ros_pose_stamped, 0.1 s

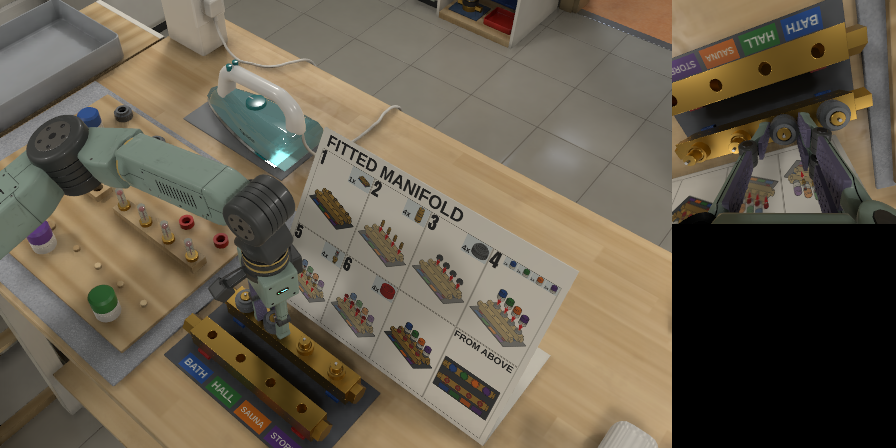R 640 -359 65, 0 0 -100, 31 95 0, 34. Base. Camera 260 -825 981, 48 43 -76, 65 -76 -1
pose: {position: {x: 0.6401, y: -0.3595, z: 0.0648}, orientation: {x: 0.155, y: 0.988, z: 0.000, w: 0.001}}
gripper: {position: 0.0340}
base: {forward: 0.0000, left: 0.0000, turn_left: 0.000}

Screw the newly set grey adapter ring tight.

pose: {position: {x: 0.6395, y: -0.3599, z: 0.0648}, orientation: {x: 0.384, y: 0.923, z: -0.001, w: 0.001}}
gripper: {position: 0.0239}
